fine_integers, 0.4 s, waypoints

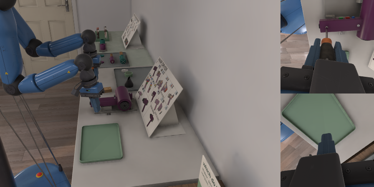R 341 -391 186, 14 -11 -98, 58 -80 17, 0. L 438 -130 209, 2 0 -100, 80 -60 1, 30. Base. Camera -22 -1294 802, 48 73 -49, 84 -55 1
34116,-39085,18614,28442,9322,1520,0,43805,-13009,20916,28058,14068,242,3023,0,0,0

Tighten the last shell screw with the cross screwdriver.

34125,-39092,18604,28443,9323,1519,0,43807,-13022,20182,25825,17897,219,0,4,19,3
